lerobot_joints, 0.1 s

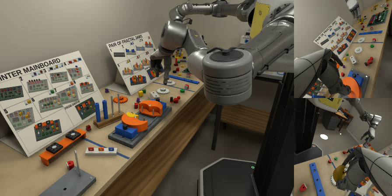R joints 40 81 -36 128 116 -68 -51, 458 -280 182, 0 0 -100, -17 99 0, 32, tips 13 17 134, 16 81 136, 7 48 68, -11 46 60. L joints 49 68 -54 140 61 -60 30, 501 144 183, 0 0 -100, -58 81 0, 47, tips 12 -7 134, 17 -94 135, 7 -47 80, -11 -44 71. Torso joints 729. Base. Camera 380 1028 533, 18 -87 -45, -98 -20 0
{"right_j1.pos": 39.6, "right_j2.pos": 81.3, "right_j3.pos": -36.0, "right_j4.pos": 127.7, "right_j5.pos": 116.1, "right_j6.pos": -68.1, "right_j7.pos": -50.6, "right_grip.pos": 31, "right_thumb_x.pos": 13.1, "right_thumb_y.pos": 16.8, "right_thumb_z.pos": 133.6, "right_index_x.pos": 16.3, "right_index_y.pos": 81.3, "right_index_z.pos": 135.6, "right_middle_x.pos": 7.2, "right_middle_y.pos": 48.4, "right_middle_z.pos": 67.9, "right_ring_x.pos": -10.9, "right_ring_y.pos": 46.2, "right_ring_z.pos": 60.3, "left_j1.pos": 49.4, "left_j2.pos": 67.8, "left_j3.pos": -54.2, "left_j4.pos": 140.4, "left_j5.pos": 61.1, "left_j6.pos": -59.9, "left_j7.pos": 29.6, "left_grip.pos": 45, "left_thumb_x.pos": 11.5, "left_thumb_y.pos": -7.5, "left_thumb_z.pos": 133.7, "left_index_x.pos": 16.7, "left_index_y.pos": -93.7, "left_index_z.pos": 135.4, "left_middle_x.pos": 6.6, "left_middle_y.pos": -47.3, "left_middle_z.pos": 80.3, "left_ring_x.pos": -10.8, "left_ring_y.pos": -43.5, "left_ring_z.pos": 71.2, "t1.pos": 728.5, "forward.pos": 0.0, "left.pos": 0.0, "turn_left.pos": 0.0}

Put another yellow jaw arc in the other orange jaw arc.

{"right_j1.pos": 39.5, "right_j2.pos": 81.4, "right_j3.pos": -35.9, "right_j4.pos": 127.7, "right_j5.pos": 116.2, "right_j6.pos": -68.1, "right_j7.pos": -50.7, "right_grip.pos": 16, "right_thumb_x.pos": 12.1, "right_thumb_y.pos": 28.0, "right_thumb_z.pos": 132.6, "right_index_x.pos": 17.3, "right_index_y.pos": 70.4, "right_index_z.pos": 134.1, "right_middle_x.pos": 7.2, "right_middle_y.pos": 48.0, "right_middle_z.pos": 68.4, "right_ring_x.pos": -10.9, "right_ring_y.pos": 45.4, "right_ring_z.pos": 60.8, "left_j1.pos": 49.5, "left_j2.pos": 67.8, "left_j3.pos": -54.2, "left_j4.pos": 140.5, "left_j5.pos": 61.0, "left_j6.pos": -60.0, "left_j7.pos": 29.8, "left_grip.pos": 45, "left_thumb_x.pos": 11.6, "left_thumb_y.pos": -6.8, "left_thumb_z.pos": 133.7, "left_index_x.pos": 16.9, "left_index_y.pos": -93.8, "left_index_z.pos": 135.3, "left_middle_x.pos": 6.6, "left_middle_y.pos": -47.4, "left_middle_z.pos": 79.8, "left_ring_x.pos": -10.8, "left_ring_y.pos": -43.5, "left_ring_z.pos": 70.9, "t1.pos": 728.6, "forward.pos": 13.3, "left.pos": 59.4, "turn_left.pos": 0.1}
